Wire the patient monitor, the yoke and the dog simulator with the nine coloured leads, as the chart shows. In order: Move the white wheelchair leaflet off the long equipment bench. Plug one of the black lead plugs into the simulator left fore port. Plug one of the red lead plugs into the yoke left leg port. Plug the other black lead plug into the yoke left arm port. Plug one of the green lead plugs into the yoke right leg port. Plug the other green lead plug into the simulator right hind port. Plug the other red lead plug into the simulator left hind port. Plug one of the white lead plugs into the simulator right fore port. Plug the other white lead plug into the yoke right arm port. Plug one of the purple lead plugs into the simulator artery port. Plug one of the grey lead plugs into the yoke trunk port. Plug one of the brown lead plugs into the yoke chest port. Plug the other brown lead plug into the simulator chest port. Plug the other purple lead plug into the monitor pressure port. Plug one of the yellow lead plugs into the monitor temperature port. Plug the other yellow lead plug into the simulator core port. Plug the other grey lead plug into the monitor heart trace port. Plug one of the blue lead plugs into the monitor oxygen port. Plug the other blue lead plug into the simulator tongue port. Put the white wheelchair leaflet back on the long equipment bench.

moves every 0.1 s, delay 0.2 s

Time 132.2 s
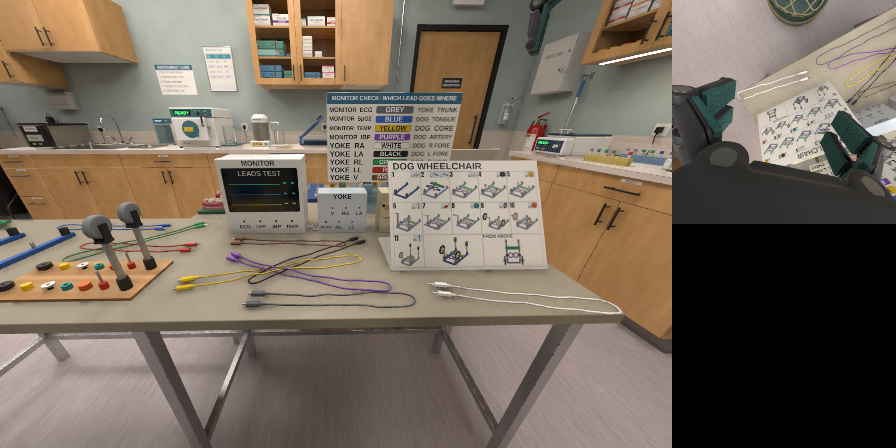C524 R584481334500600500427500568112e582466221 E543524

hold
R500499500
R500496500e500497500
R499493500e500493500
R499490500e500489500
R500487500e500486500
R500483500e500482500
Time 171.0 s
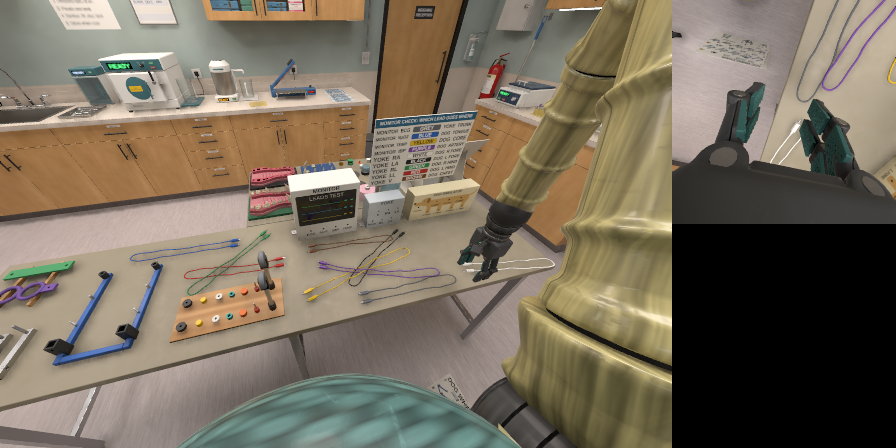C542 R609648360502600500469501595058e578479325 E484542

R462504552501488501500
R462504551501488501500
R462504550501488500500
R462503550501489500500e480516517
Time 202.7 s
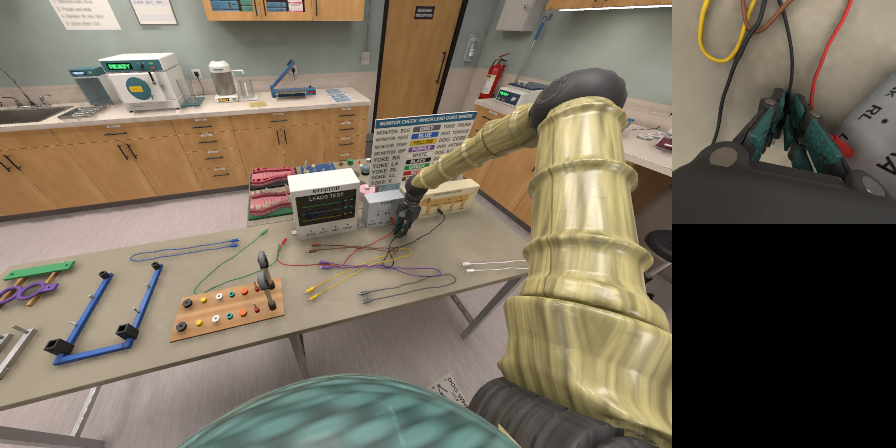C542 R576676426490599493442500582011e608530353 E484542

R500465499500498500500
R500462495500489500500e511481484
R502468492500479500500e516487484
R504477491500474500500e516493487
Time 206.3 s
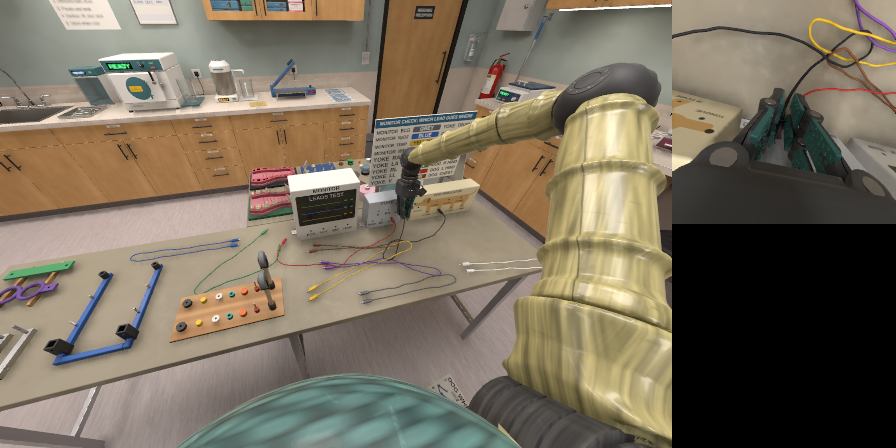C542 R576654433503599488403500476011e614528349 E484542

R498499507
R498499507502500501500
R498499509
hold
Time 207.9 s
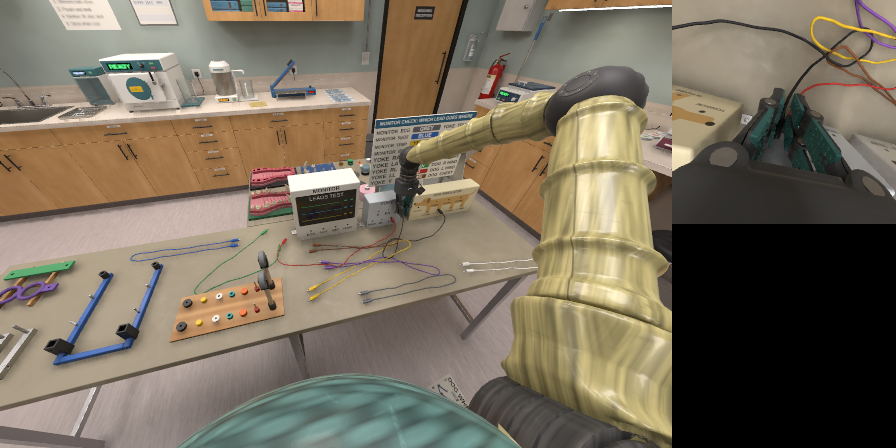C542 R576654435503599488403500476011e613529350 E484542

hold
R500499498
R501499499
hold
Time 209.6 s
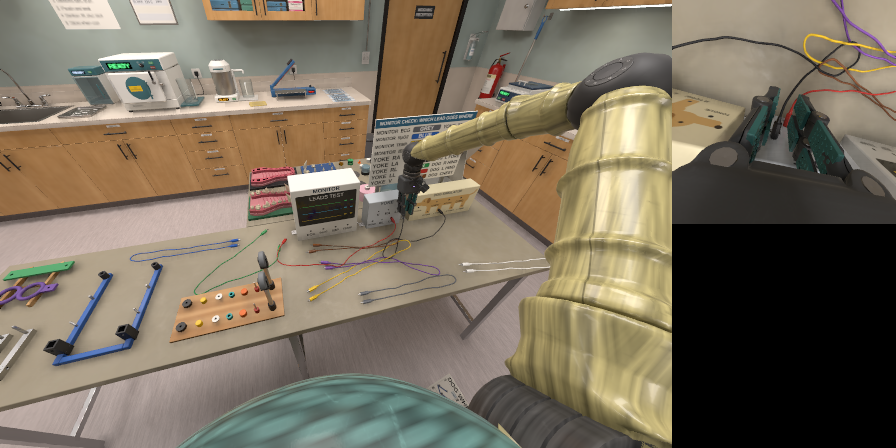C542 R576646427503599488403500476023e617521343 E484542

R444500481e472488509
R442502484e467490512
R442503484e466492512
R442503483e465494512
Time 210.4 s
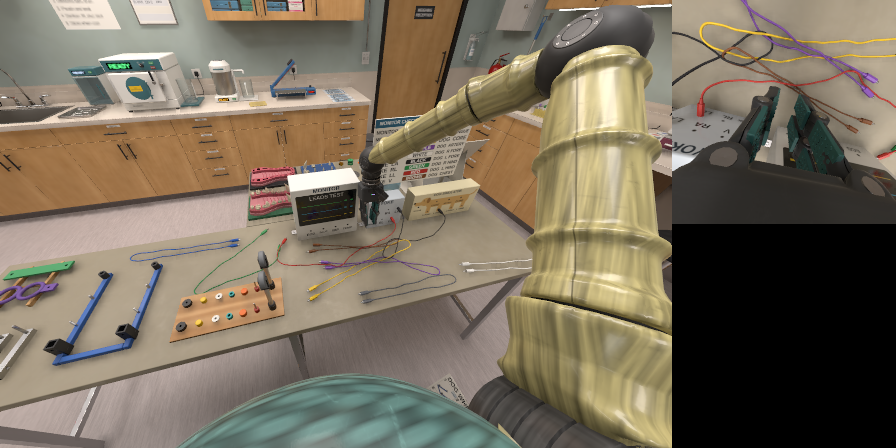C542 R526645409504599488403501476023e590512350 E484542

R442503484e460499509
R442503484e459500508
R442503484e458500506
R443503484e457501505
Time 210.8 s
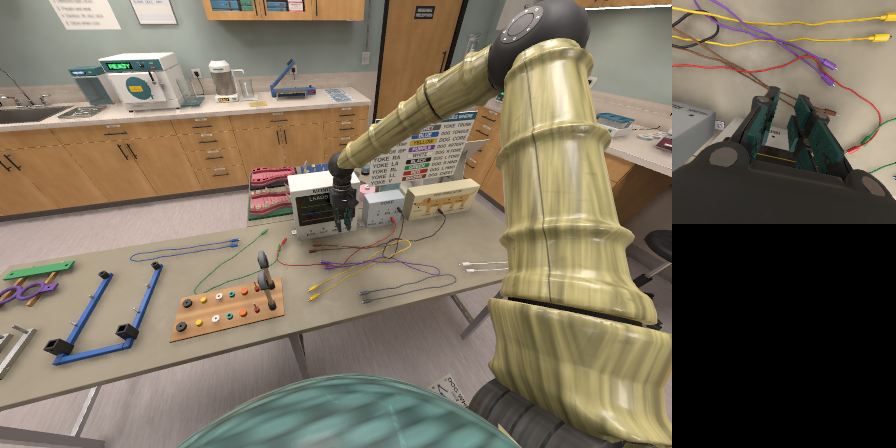C542 R504647404504599488403501476023e572511354 E484542

R443503484e457503504
R442503486501501501500e456503502
R442504488501503501535e455505501
R442506495502508501500e452506500
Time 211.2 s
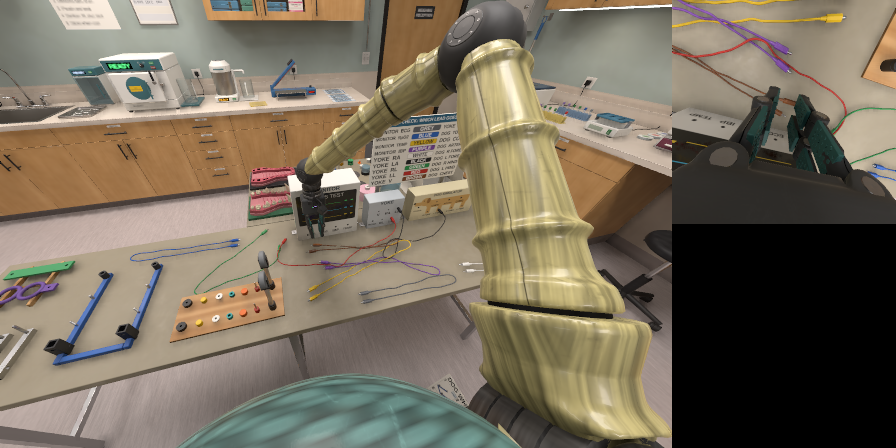C542 R479648397503599488403500476023e552512356 E484542

R445508503504514501500e451507498
R455511514507521501500e454506495
R468513523508525501500
R479519525508523501500
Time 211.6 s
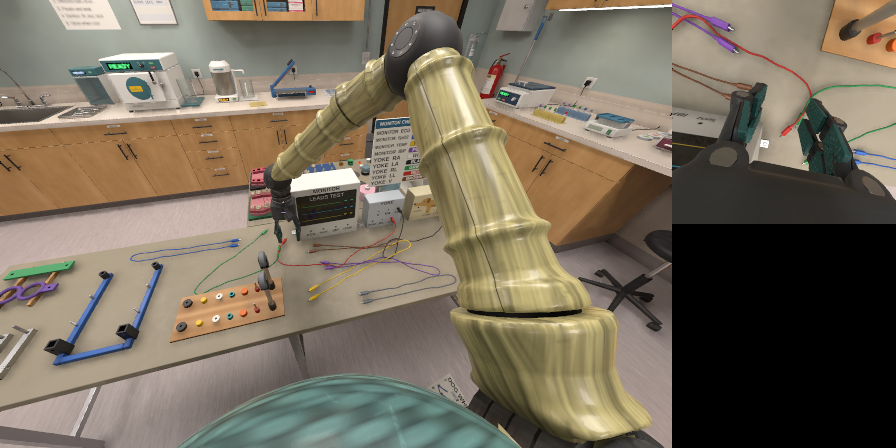C542 R453652398501600494400501497058e530515355 E484542

R485525522507520500500
R492526514504512500500
R498521506
R503512501
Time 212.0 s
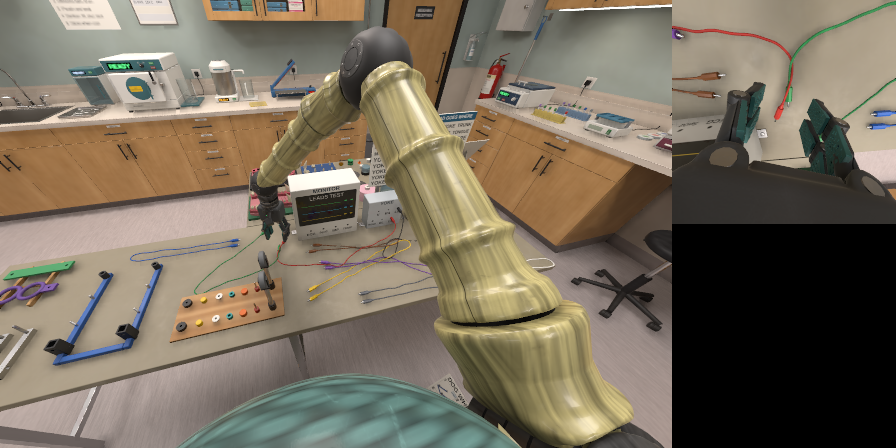C542 R445660406501600502403500524058e516521354 E484542

hold
R500500500
hold
hold
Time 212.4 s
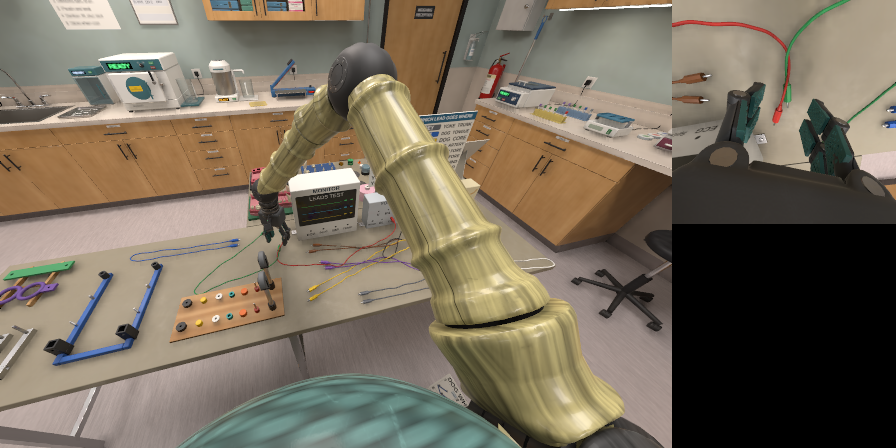C542 R445665406500600502403500525058e514522355 E484542

hold
R501500501
R501500501
hold
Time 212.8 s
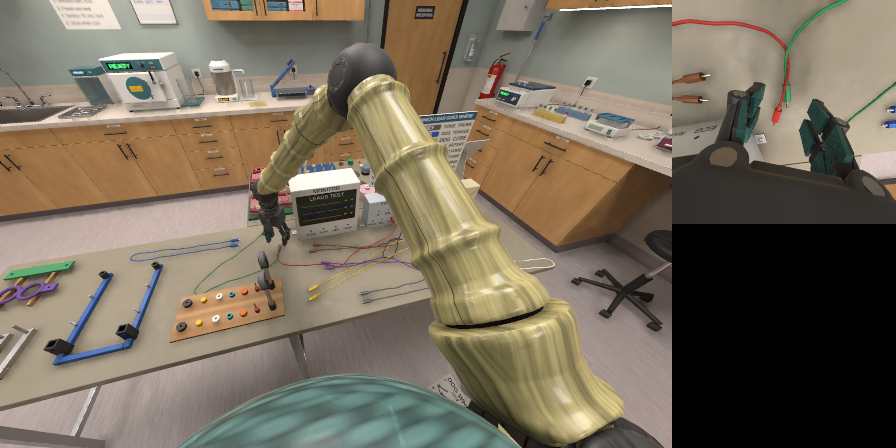C542 R445665406500600502403500525058e515522355 E484542

hold
hold
R503503511503501499462
R507506523506501498500
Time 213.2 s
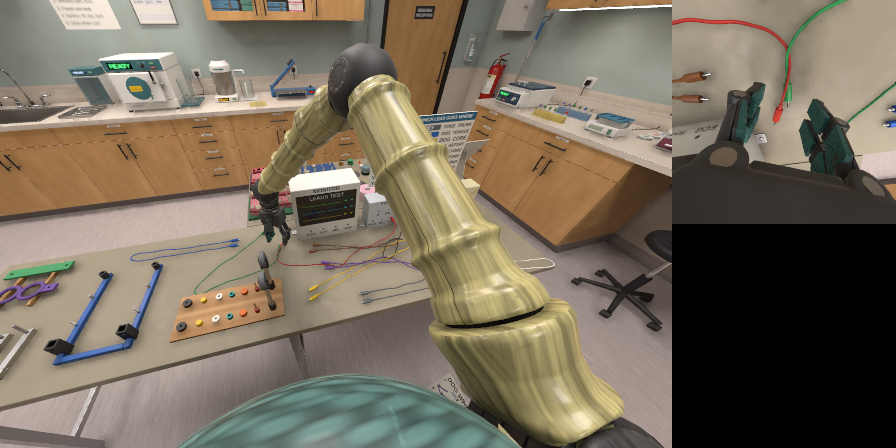C542 R445665407500600502403500525058e515522355 E484542

R508507527507500498500e492506500
R508507525507500498500e493506500
R505510515505500499500e493507500
R502513505e494508501
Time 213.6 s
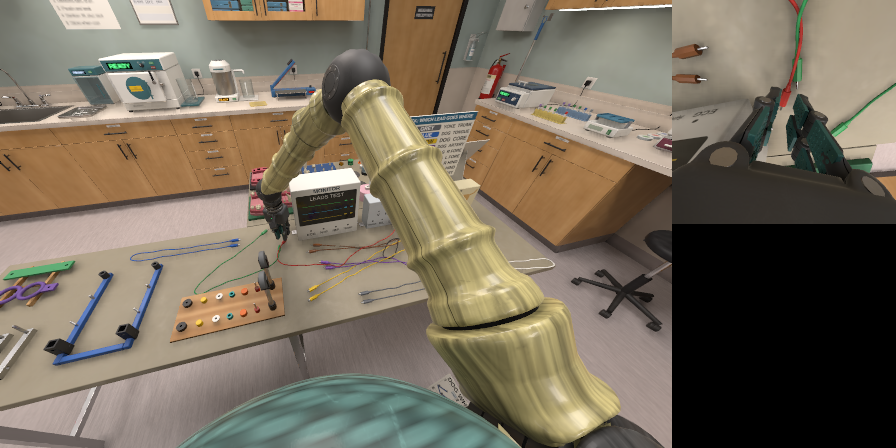C542 R449668417503599512403500526020e511525355 E484542

R499514500e495508502
R499513499
R500511499
R501508500
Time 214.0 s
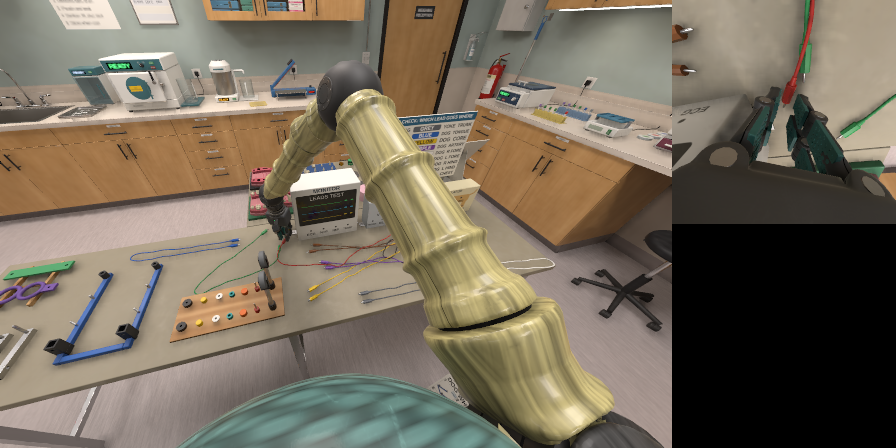C542 R449674418503599513403500525020e509529356 E484542

R500505500
R500504500500500500480
hold
hold
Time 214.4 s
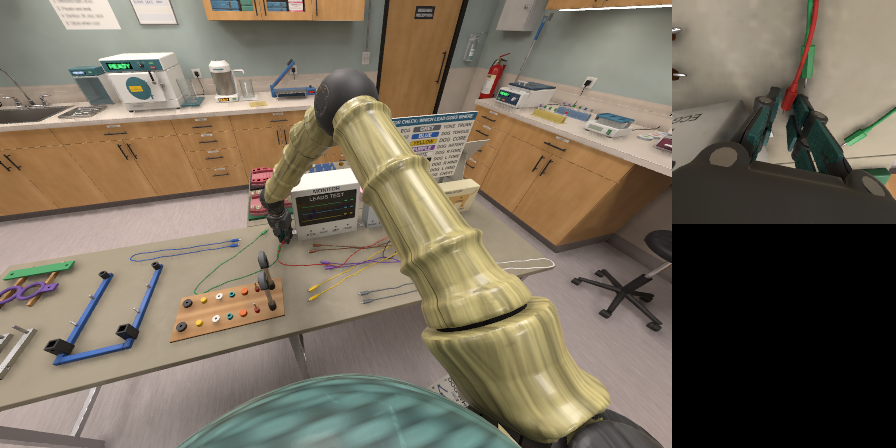C542 R449677419504599513403500525019e508531357 E484542

hold
R500500500
R499497499
R497492498
R493487496500496500500
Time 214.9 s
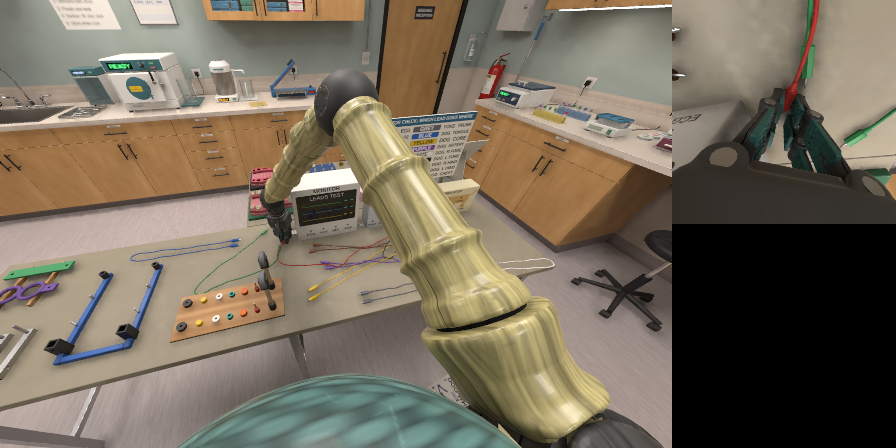C542 R449676418504599513403500526011e508530356 E484542

R489485494500490500500
R485490493500483500500
R483496492500477500500e509503505
R483500492500474500500
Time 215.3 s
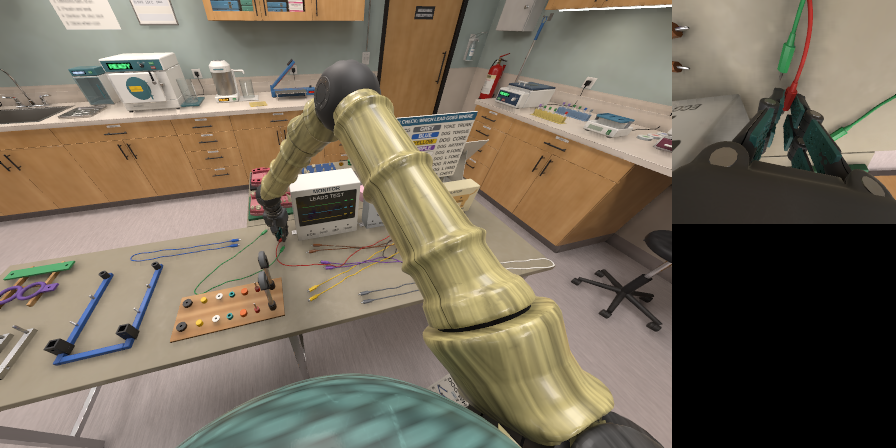C542 R444671416502599514401500511011e509527355 E484542

R483500491500473500500
R482499491500473500500
R482499491500473500500
R483500492500473500500e512513510
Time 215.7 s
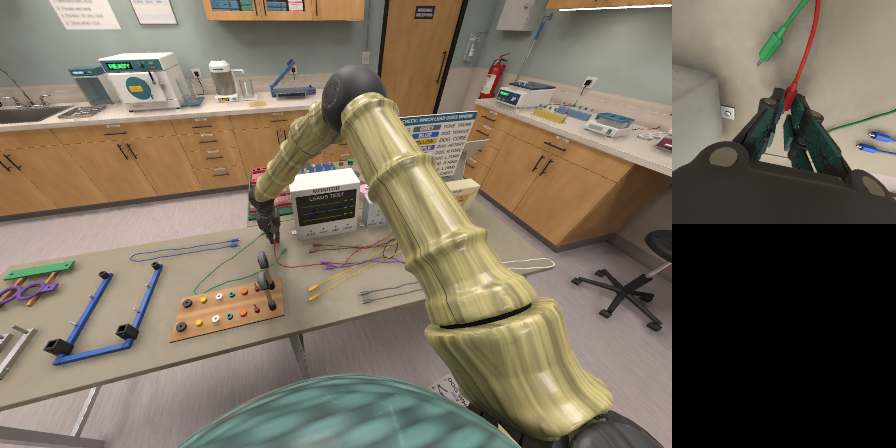C542 R437671412496599514404500471011e512530358 E484542

R483501491499473501500e513514510
R483502491499474501500e509515509
R483504491500477500500e505515507
R486508493500484500500
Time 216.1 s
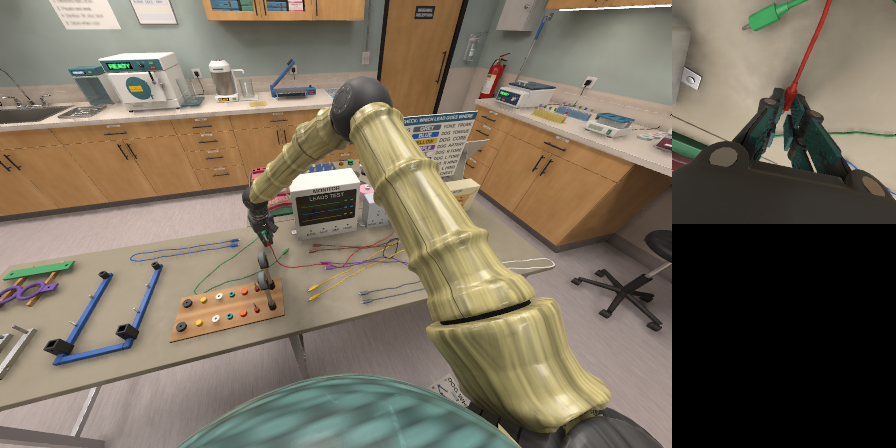C542 R429671409491599510424500435011e517536362 E484542

R491511495500493500500
R496510497500498500500
R497507499500499500510
R498504499500500500508
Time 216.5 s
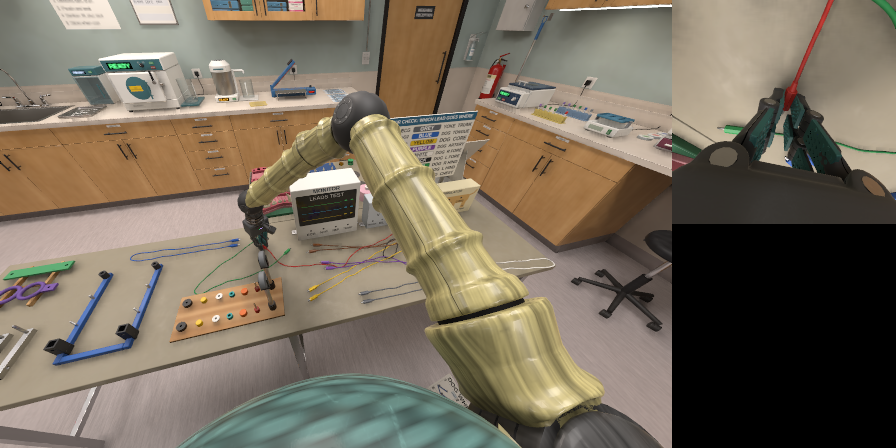C542 R425675406490599509434500425011e516541363 E484542

hold
hold
R501499500
R501495500
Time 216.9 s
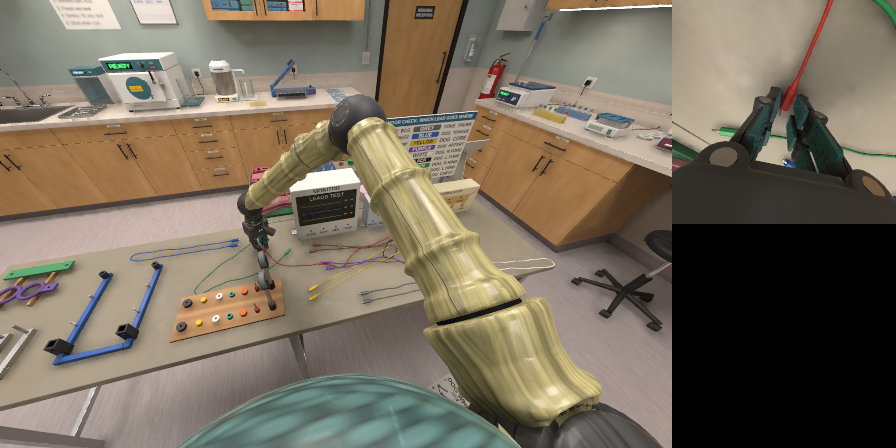C542 R425676406490599509434500425020e515542363 E484542

R500490500500500500538
R502484499500502500500
R505480497500506500500
R514484493499515499500
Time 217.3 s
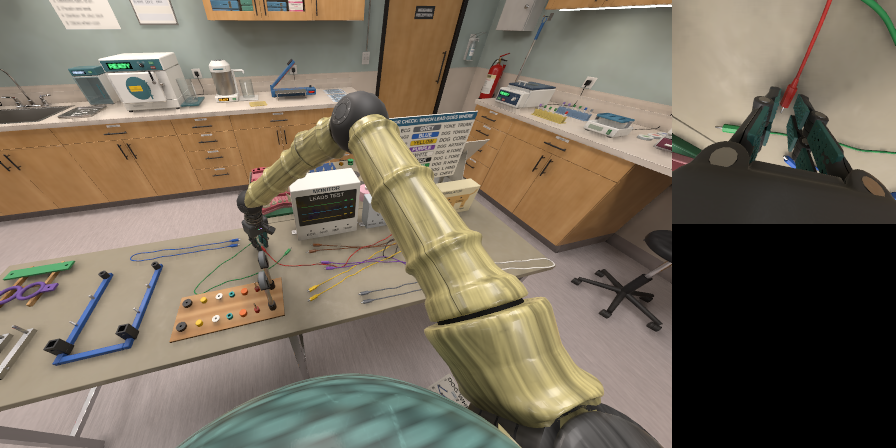C542 R425673406490599509434500425038e516539362 E484542

R522491488497524498500e501477491
R526494487496528497500e502478491
R527494487496528497500e501479491
R526495487496527498500
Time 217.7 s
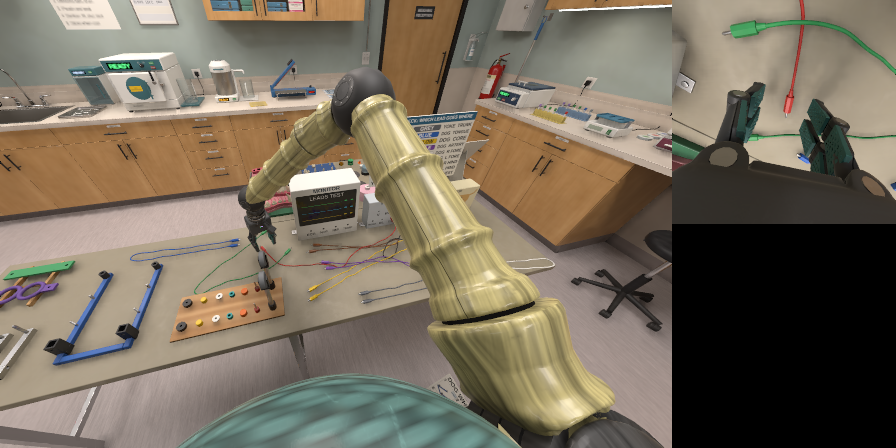C542 R434667402495600508414500450058e516528358 E484542

R523495488496526499500
R519496491497521499500
R514498493497514499500
R507499496498507499500
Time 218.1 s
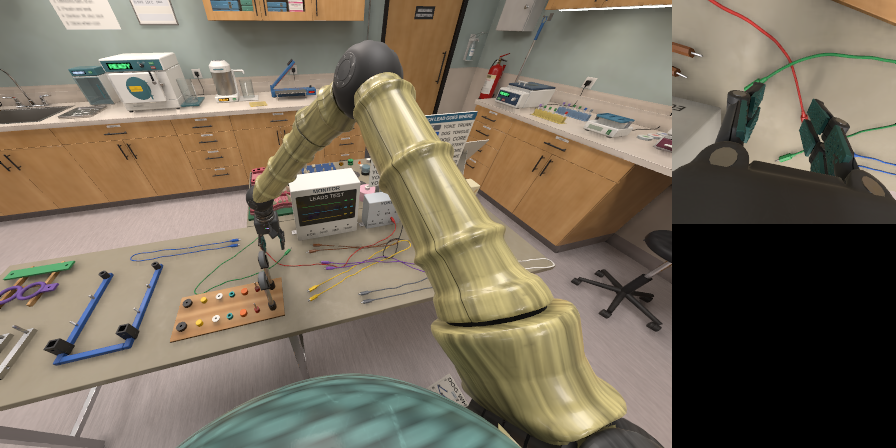C542 R444665397499600504401500485058e517520355 E484542

hold
R500500500500500500500
hold
hold
hold
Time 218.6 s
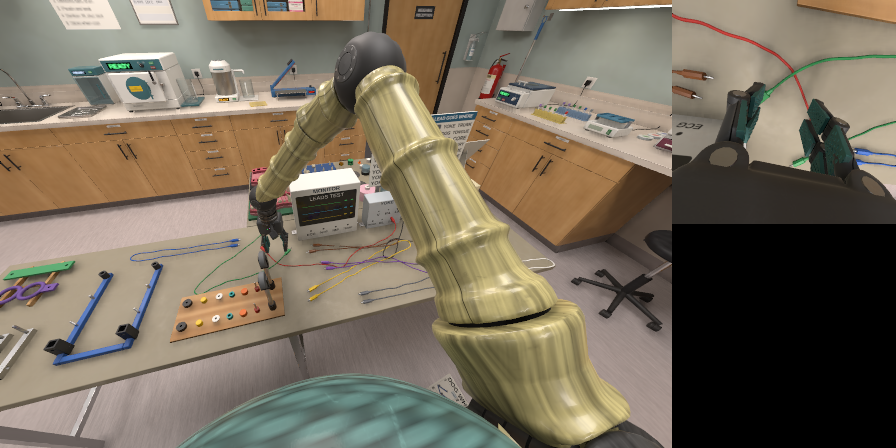C542 R445665396499600503400500491058e518519354 E484542

hold
hold
R499500499
hold
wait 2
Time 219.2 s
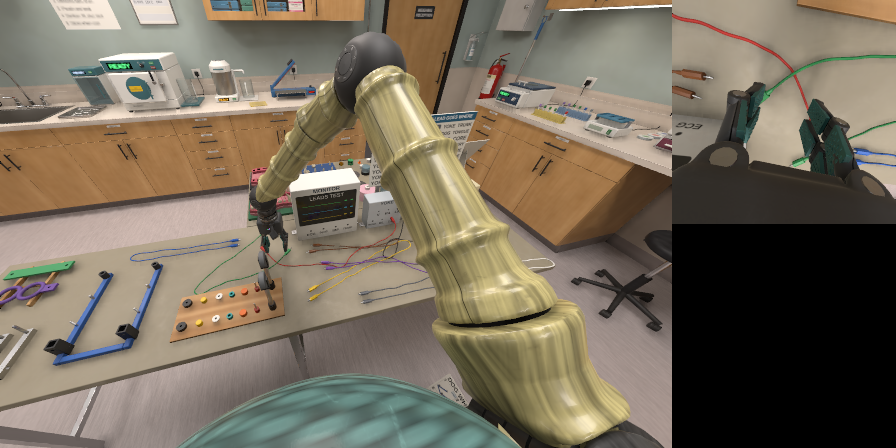C542 R445665396499600503400500491058e517519354 E484542

R501500499500506500500
R503500498500512500500
R504499496500518500500e494493494
R505499495500522500500
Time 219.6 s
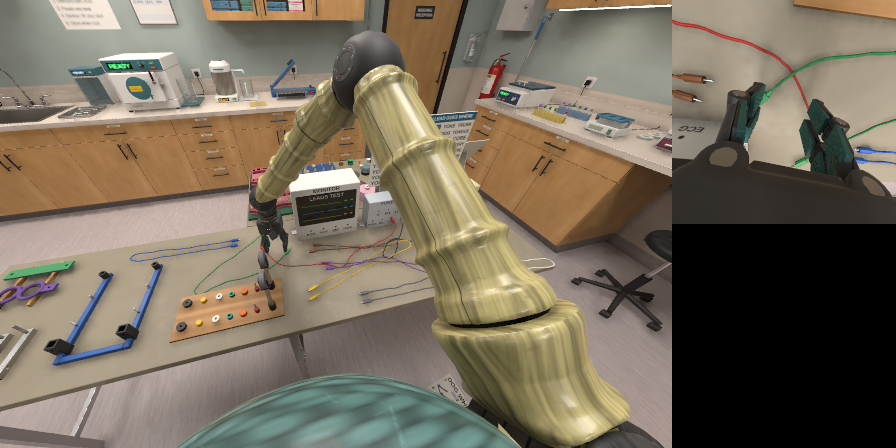C542 R446666396500600503400500500058e516518353 E484542

R506499495500525500500
R507500495500524500500
R505500496500520500500
R504500497500514500500
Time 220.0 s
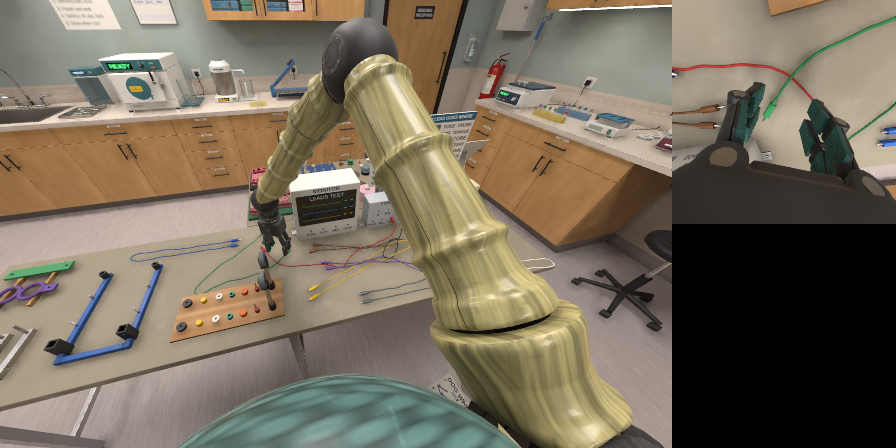C542 R448665394501600503406500535058e511514349 E484542

R502499499500507500500
hold
R500500500
R499500499500500500500
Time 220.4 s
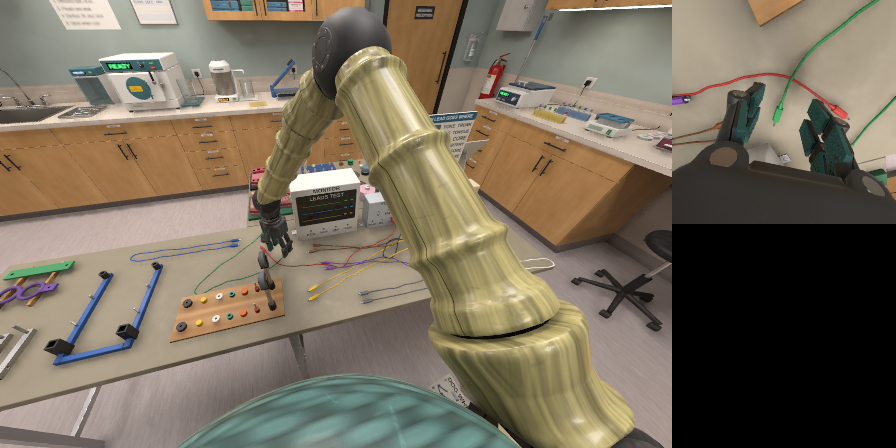C542 R450665393501600502412500547058e509513347 E484542

R500501500500500500463
R501506501
R502512502500501500500e499510505
R502515502e498512506
R502515502500501500500e497511505
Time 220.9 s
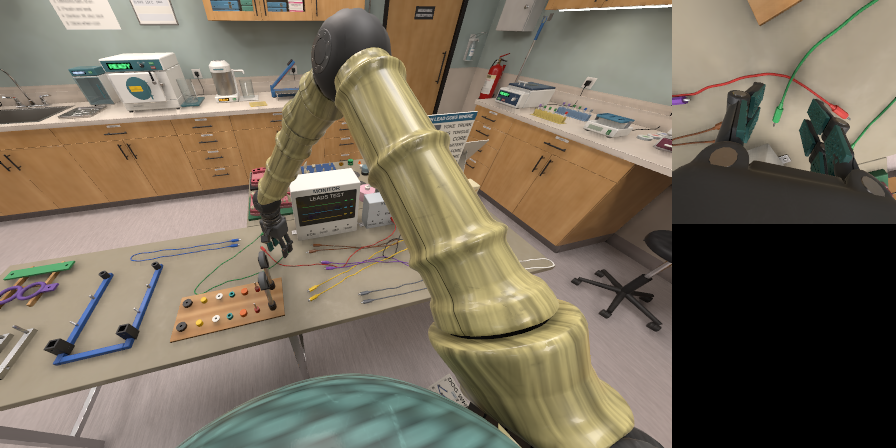C542 R450667393501600502412500547058e509515348 E484542

R501514501e495510504
R500514500e495510504
R499512500e495508503
R500509500e496506502
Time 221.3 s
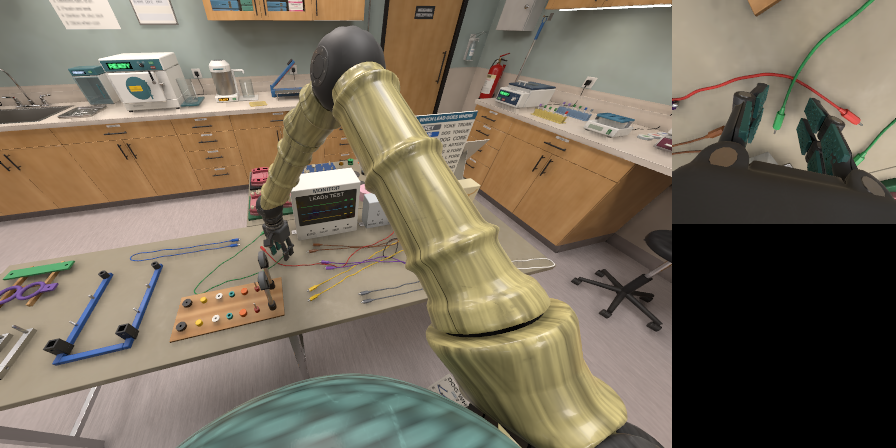C542 R450674394501600502412500548026e507519351 E484542

R500506500e498504501
R500505500e499504501
R500503500500500500490
R500503500500500500479
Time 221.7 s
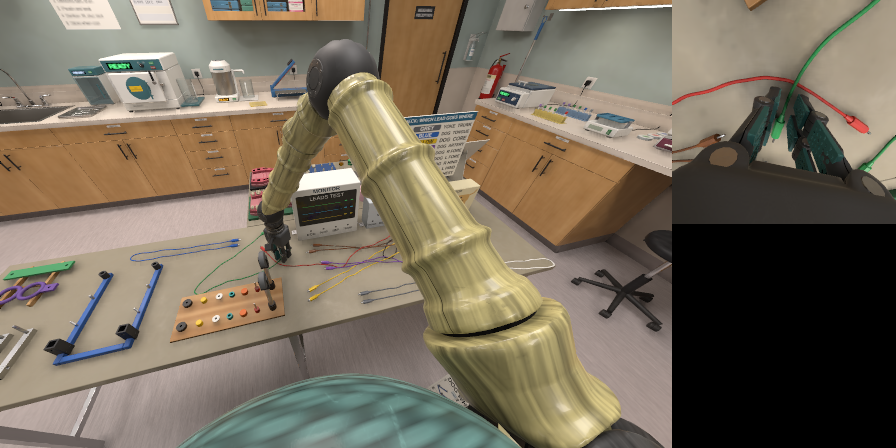C542 R450677394501600502412500548021e506521351 E484542

hold
R500503500
hold
hold
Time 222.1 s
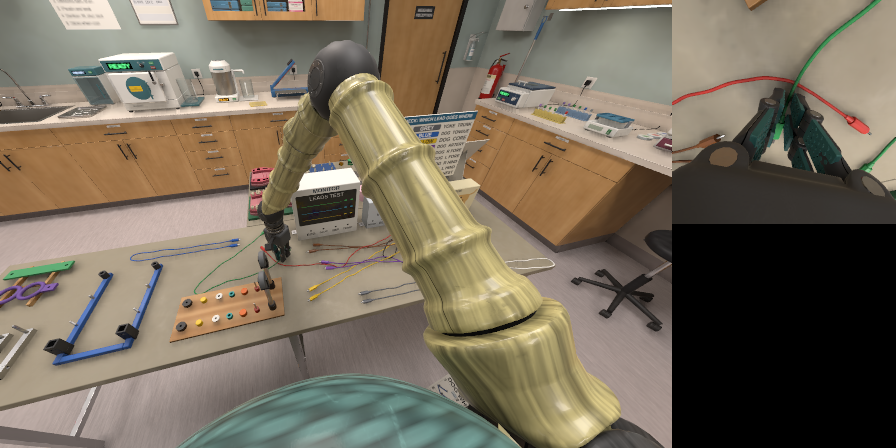C542 R450677394501600502412500548011e507522352 E484542

R500499500
R500492500
R500478500
R503466500
R519464502500497500500e527473495
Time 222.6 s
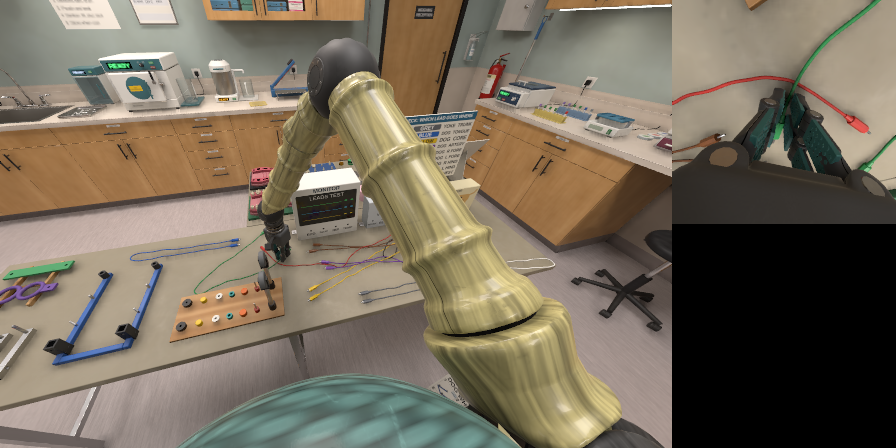C542 R450675394501600502412500548011e508518350 E484542

R537470505500493500500e540475500
R551482508499490500500e547481505
R557492508499489499500e548489507
R559497508500489499500e549492507
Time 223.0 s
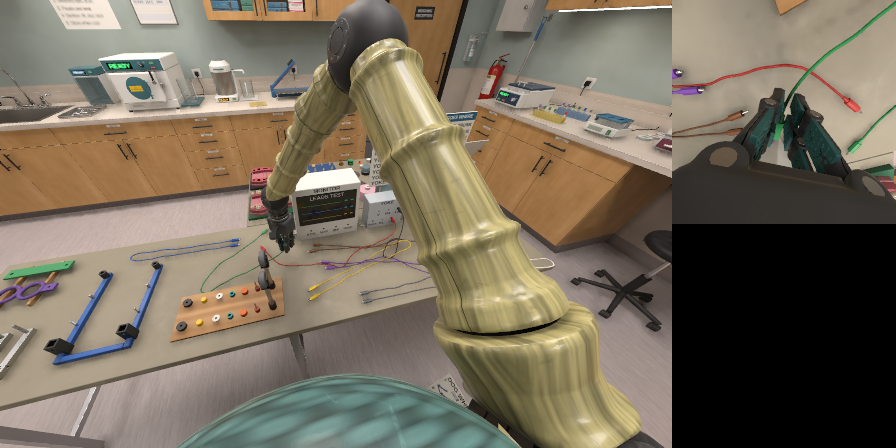C542 R461661396500600503409499542011e523508349 E484542

R559498508500489499500e549494505
R559497508500490500500e550495504
R559498508500490500500e551496502
R558497508500489499500e551498501
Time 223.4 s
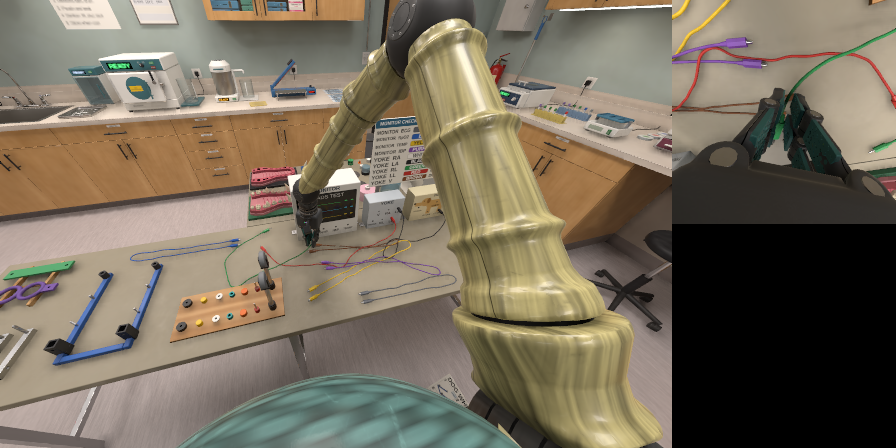C542 R487660399501600503403500526011e545505351 E484542

R558498508500489499500
R558497508500489500500
R559497508500489500500e554503494
R559497508500489499500e555505493
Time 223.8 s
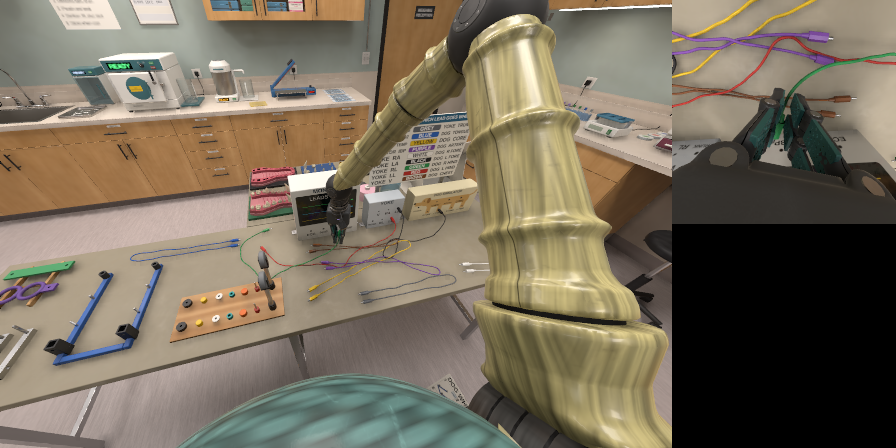C542 R513659402500600503400499510011e569504350 E484542

R558497508500489499500e554506491
R558497508500489499500e553507489
R558498508500489499500e552510487
R557501510500490499500e549513487
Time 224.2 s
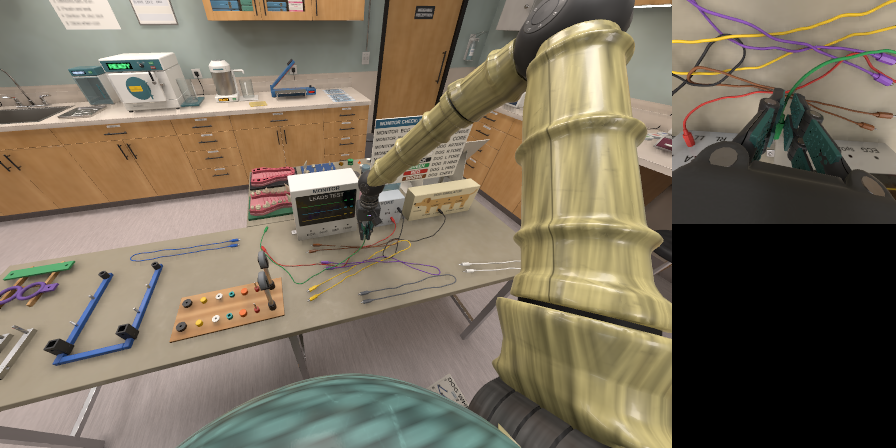C542 R539657406499600503400499493011e593507346 E484542

R552505513500490499500
R533515518500493500500
R513523520500497499500
R500523518
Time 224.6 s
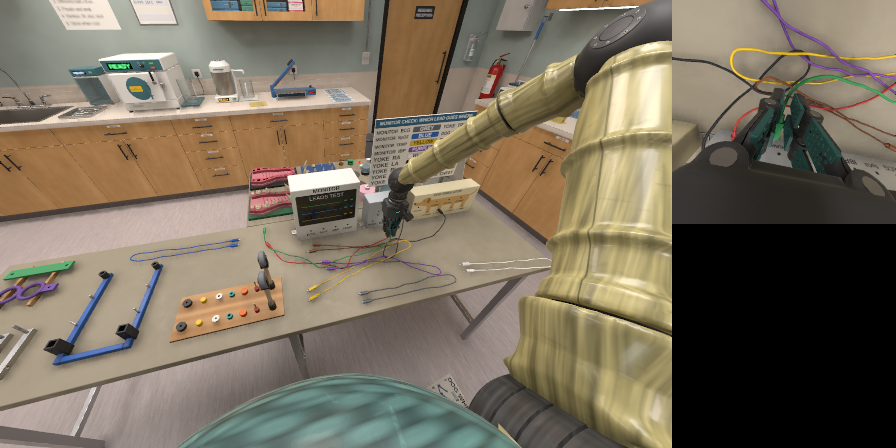C542 R562659411499600502403499478011e611515343 E484542

R496517513
R498508505
hold
R498499500
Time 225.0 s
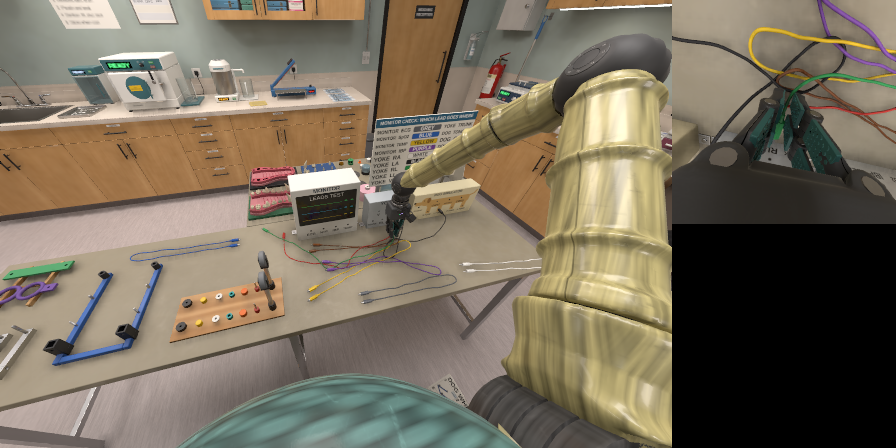C542 R564668417500600502403500476011e608521348 E484542

hold
hold
hold
R496499508e502507503
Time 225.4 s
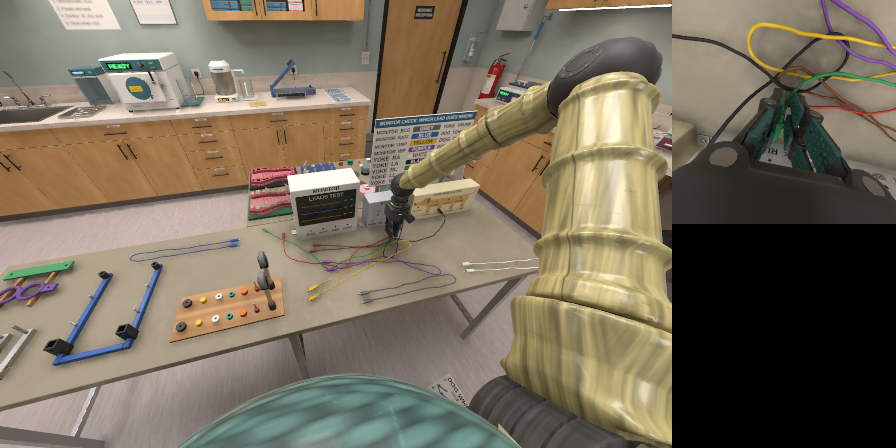C542 R563668418500600502403500476011e607521348 E484542

R492499515e498509506
R493500516e495508507
R495500513e496506505
R497499509e497504503
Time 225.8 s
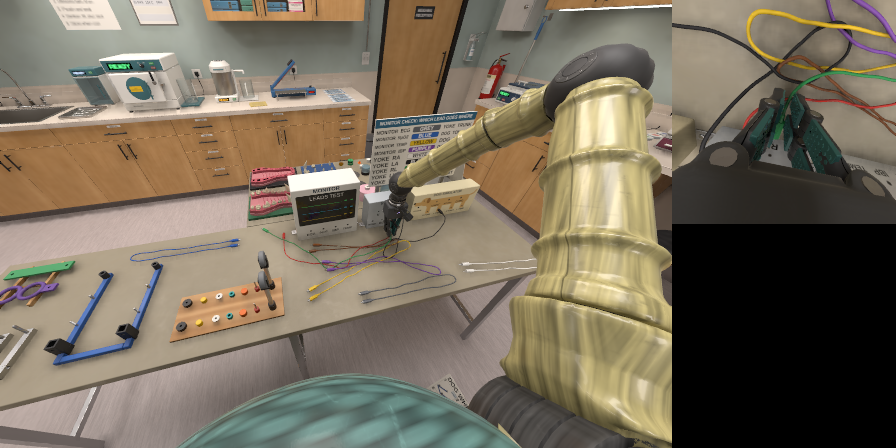C542 R561668422500600502403500476011e606524350 E484542

R498498507e498502502
R498499505e498502502
R498500505e498502502
R498500506e498503502
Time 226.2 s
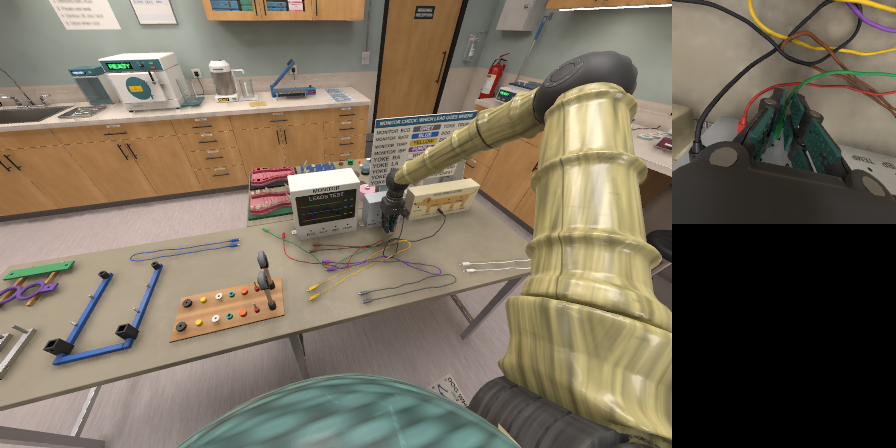C542 R560668426500600502403500476011e605525352 E484542

R498499507e498502502
R498500507501499501500e498502502
R497500507e498502502
R497500508501500500500e498504503
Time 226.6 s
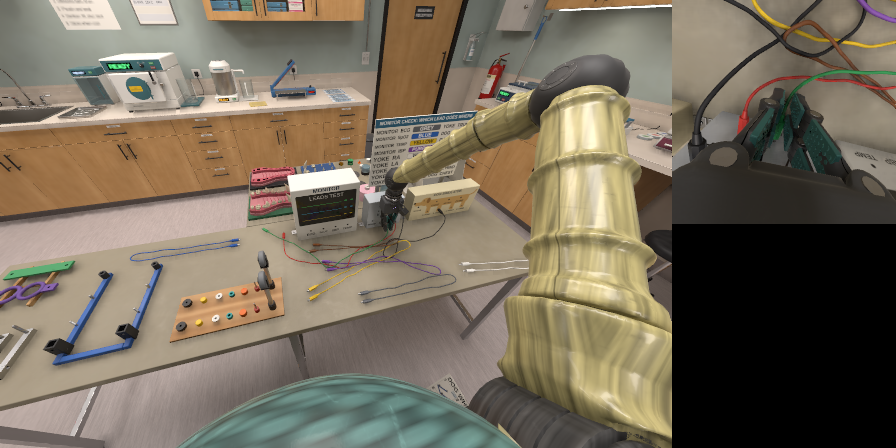C542 R560668428500600502403500476011e605526353 E484542

R496500510e497503503
hold
hold
hold
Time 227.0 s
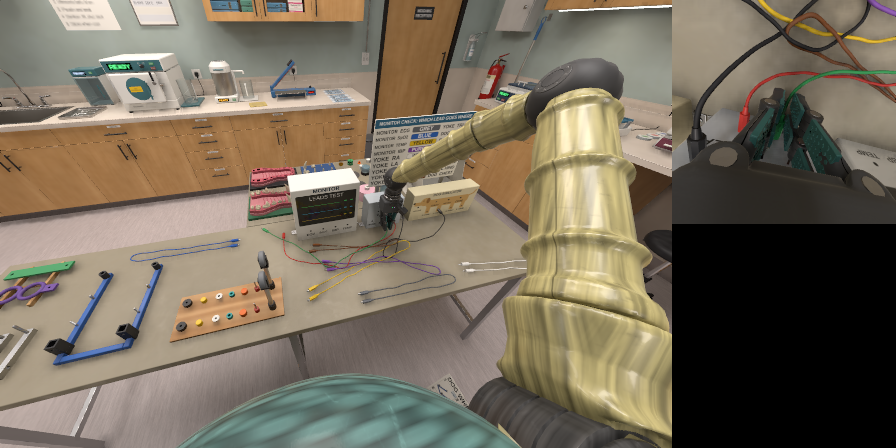C542 R559668430500600502403500476011e604527354 E484542

R497499507502500501500
R497499509
hold
R497500508
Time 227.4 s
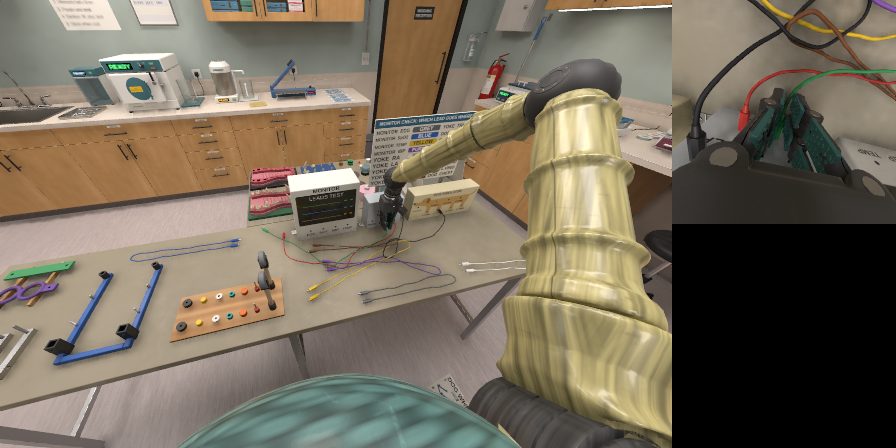C542 R559668430499600502403500476011e604528354 E484542

R498500504
R499500500501500500500
R499499499
R498499499500499500512
